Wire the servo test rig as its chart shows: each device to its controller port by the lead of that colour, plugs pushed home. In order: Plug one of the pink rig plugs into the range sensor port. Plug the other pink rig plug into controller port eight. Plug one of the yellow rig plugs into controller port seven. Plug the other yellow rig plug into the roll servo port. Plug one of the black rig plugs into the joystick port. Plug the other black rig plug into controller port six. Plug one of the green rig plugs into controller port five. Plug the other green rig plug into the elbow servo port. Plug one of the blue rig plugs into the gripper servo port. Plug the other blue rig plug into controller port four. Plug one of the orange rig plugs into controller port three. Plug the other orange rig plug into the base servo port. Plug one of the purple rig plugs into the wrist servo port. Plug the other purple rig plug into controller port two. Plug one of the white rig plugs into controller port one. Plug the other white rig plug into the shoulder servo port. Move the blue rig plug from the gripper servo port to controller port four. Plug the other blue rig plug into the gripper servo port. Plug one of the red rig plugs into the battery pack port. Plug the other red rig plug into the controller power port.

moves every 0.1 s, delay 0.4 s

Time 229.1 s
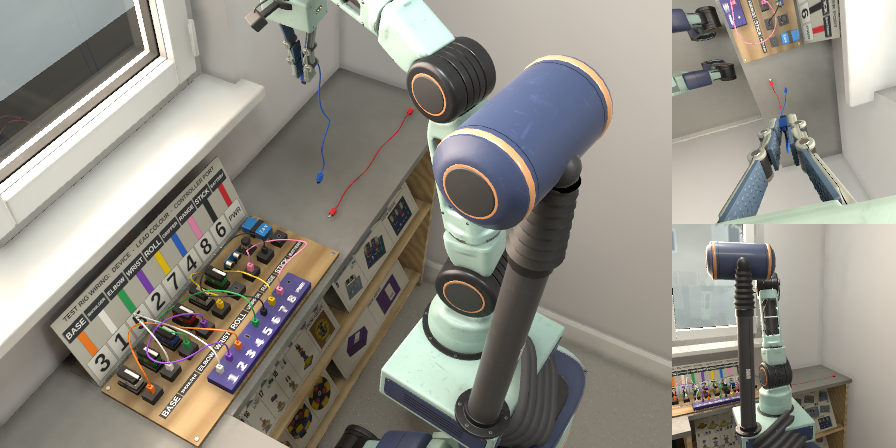C548 R483696521507598517413498550011e537646446

hold
hold
hold
hold
hold
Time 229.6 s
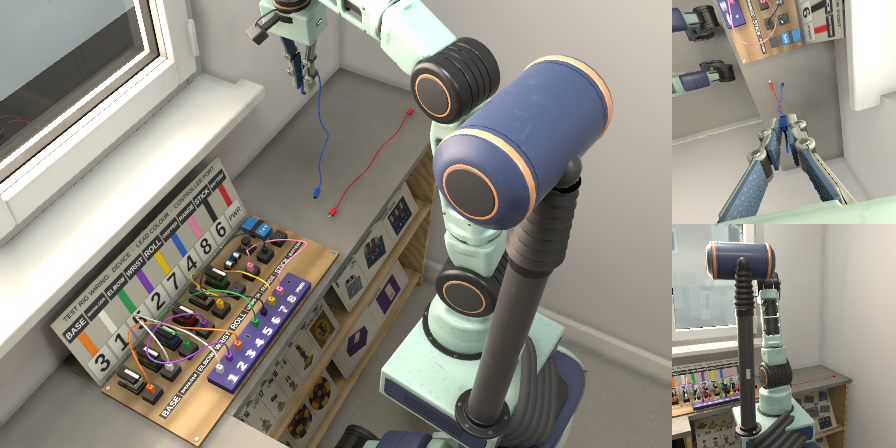C548 R483701521507598517413497550011e538646445

hold
hold
hold
hold
hold
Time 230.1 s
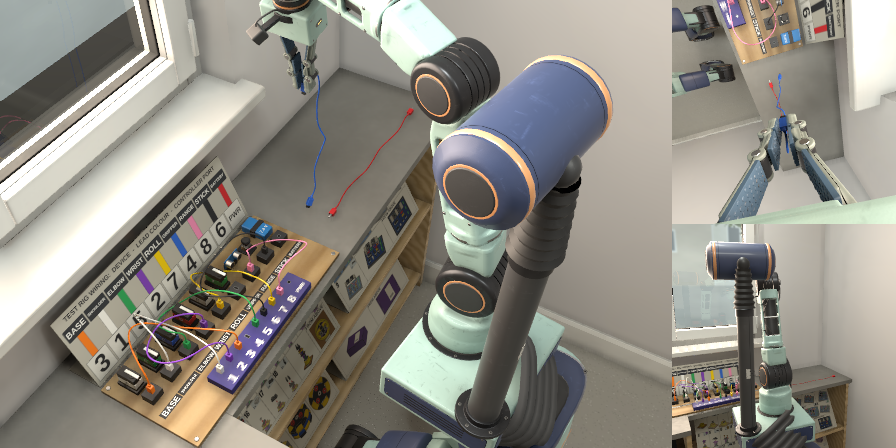C548 R483701521507598517413497550011e538646445

hold
hold
hold
hold
hold
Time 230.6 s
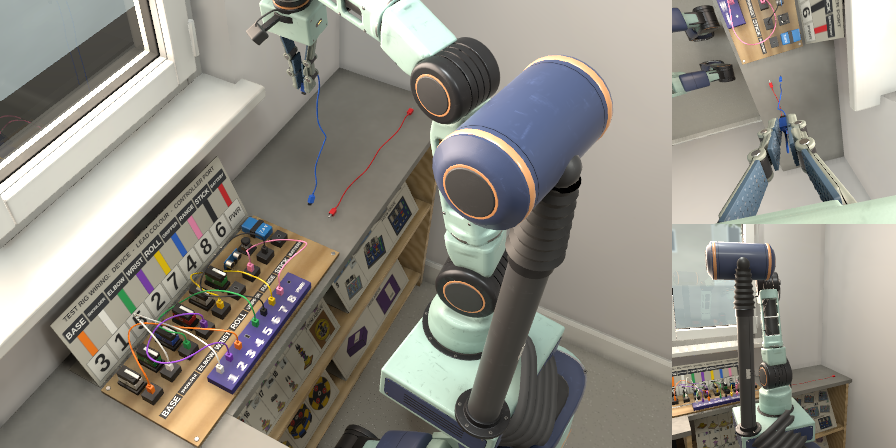C548 R483701521507598517413497550011e538646445

hold
hold
hold
hold
hold
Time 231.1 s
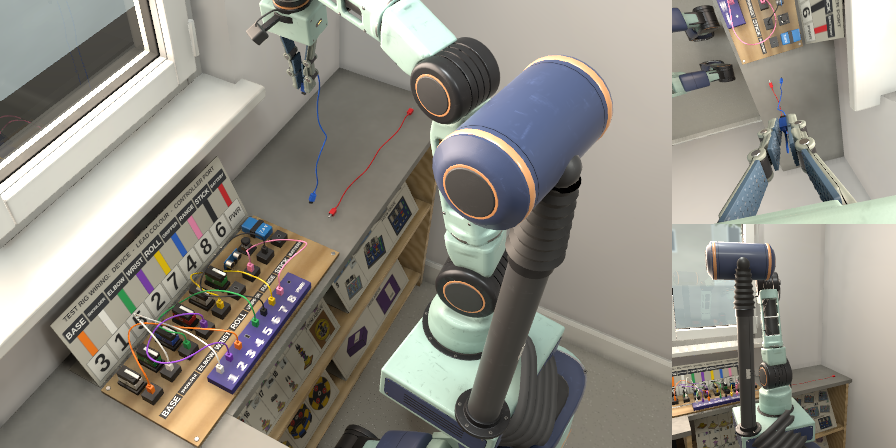C548 R483701521507598517413497550011e538646445

hold
hold
hold
hold
hold
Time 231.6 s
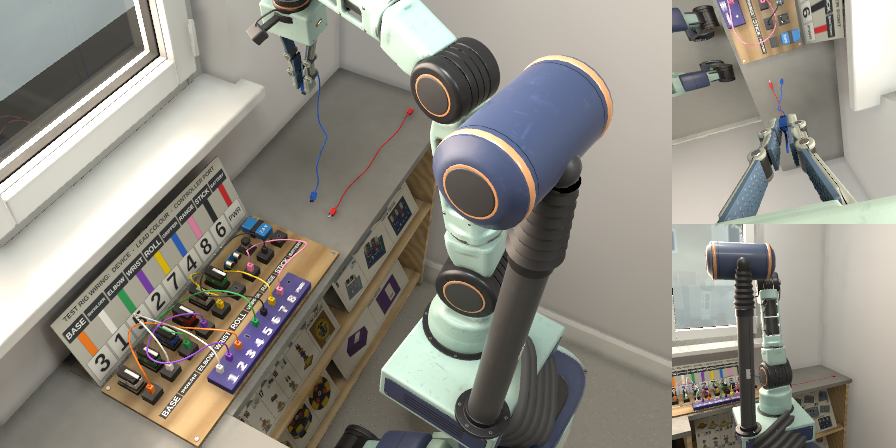C548 R483701521507598517413497550011e538646445

hold
hold
hold
hold
R500501500
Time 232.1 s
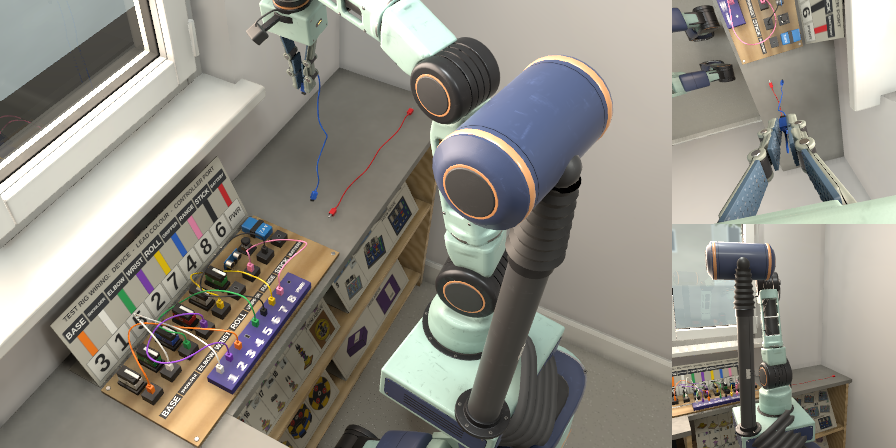C548 R483701521507598517413497550011e538646445

R500504500
R500507499
R500509499500499500500
R499511496
R497512492
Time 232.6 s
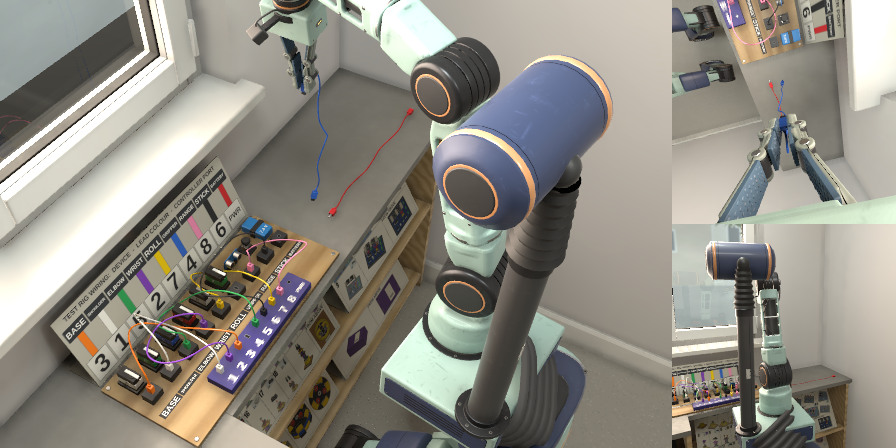C548 R483701521507598517413497550011e538646445

R495510486
R492508480501500499500
R490506475
R489505472501500499500
R489505470
